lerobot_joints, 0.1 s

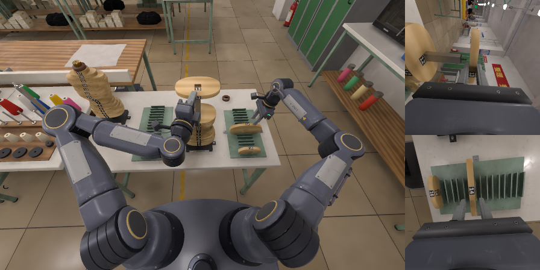R joints 48 75 80 69 103 -87 -70, 577 -298 133, 0 26 -97, 100 0 0, 31. L joints 25 65 80 137 17 -91 5, 471 13 398, 97 -26 0, 0 0 100, 17. Torso joints 536. Base. Camera 45 -3 789, 56 -2 -83, -3 -100 0
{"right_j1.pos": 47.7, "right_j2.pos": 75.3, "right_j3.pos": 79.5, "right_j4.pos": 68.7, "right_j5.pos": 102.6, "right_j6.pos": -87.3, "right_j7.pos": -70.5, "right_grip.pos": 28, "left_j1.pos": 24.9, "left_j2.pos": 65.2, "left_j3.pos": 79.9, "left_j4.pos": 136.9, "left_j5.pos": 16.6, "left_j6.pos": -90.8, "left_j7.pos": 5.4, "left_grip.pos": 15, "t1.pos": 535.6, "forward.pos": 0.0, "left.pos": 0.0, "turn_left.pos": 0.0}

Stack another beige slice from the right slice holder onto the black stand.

{"right_j1.pos": 47.5, "right_j2.pos": 76.0, "right_j3.pos": 79.0, "right_j4.pos": 69.1, "right_j5.pos": 102.2, "right_j6.pos": -86.6, "right_j7.pos": -70.0, "right_grip.pos": 28, "left_j1.pos": 25.1, "left_j2.pos": 66.2, "left_j3.pos": 77.8, "left_j4.pos": 137.6, "left_j5.pos": 14.2, "left_j6.pos": -91.2, "left_j7.pos": 6.3, "left_grip.pos": 0, "t1.pos": 535.6, "forward.pos": 0.1, "left.pos": 0.0, "turn_left.pos": 0.0}
